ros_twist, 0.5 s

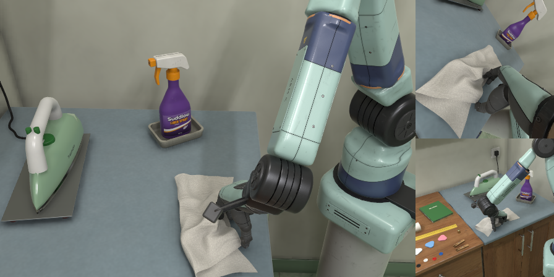R 97 381 15, -1 -5 -100, 95 -30 1, 64, tips 15 12 125, 23 97 126, 6 85 125, -10 40 60, -21 40 54. Camera -288 812 635, 60 -56 -57, -68 -73 0

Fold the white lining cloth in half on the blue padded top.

twist: {linear: {x: -0.007, y: 0.003, z: 0.001}, angular: {x: 0.00, y: 0.00, z: 0.00}}
gripper: {position: 0.060}
thumb: {thumb_x: -0.001, thumb_y: 0.002, thumb_z: 0.000}
index: {index_x: 0.002, index_y: -0.007, index_z: -0.002}
middle: {middle_x: 0.000, middle_y: -0.006, middle_z: 0.000}
ring: {ring_x: 0.000, ring_y: 0.002, ring_z: 0.004}
little: {little_x: -0.001, little_y: 0.000, little_z: 0.003}
